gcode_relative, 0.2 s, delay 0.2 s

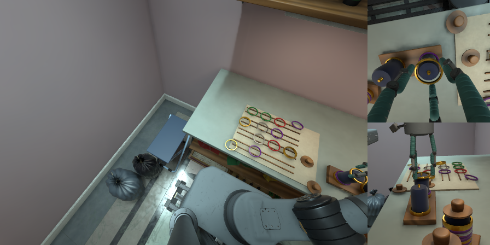R 478 -458 118, -1 0 -100, -55 84 1, 68. Base. Camera -3 201 789, 43 24 -87, 49 -87 0

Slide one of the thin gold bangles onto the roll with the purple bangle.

G91 G1 X0.0 Y0.0 Z-20.2 A0.0 B0.0 C0.0 S63.6
